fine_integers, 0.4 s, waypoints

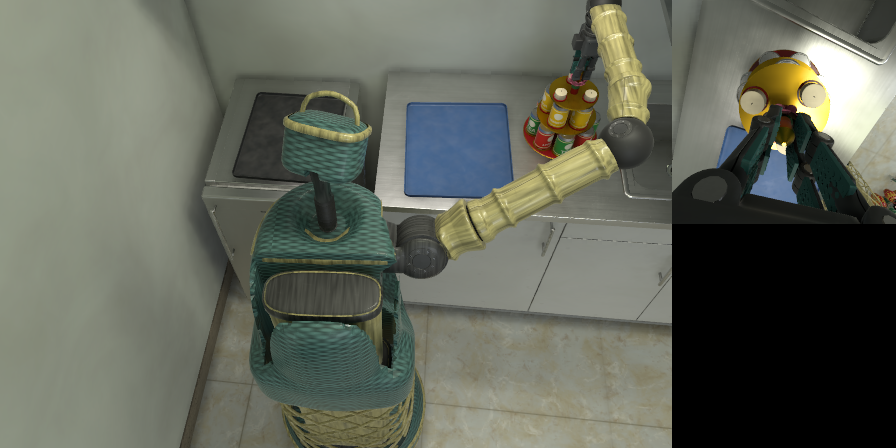R 695 -701 288, -1 0 -100, -100 -5 1, 18. Base. Camera -721 -163 1602, 54 10 -83, 7 -99 -8
69459,-70149,28792,22737,-21652,-113,1783,0,0,0

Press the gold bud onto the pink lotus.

69619,-70200,28811,22740,-21655,-125,4999,0,2,0
